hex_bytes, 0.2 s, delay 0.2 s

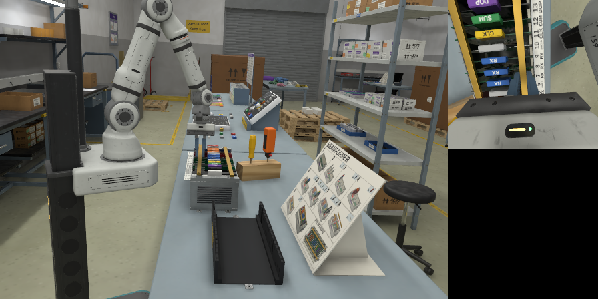R -79 406 1450, 0 98 -21, -100 -1 -5, 13. Base. Camera 549, 1 26 97, 100 -5 0

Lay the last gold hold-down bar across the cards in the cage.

7F67FC829800800800FF6800800800
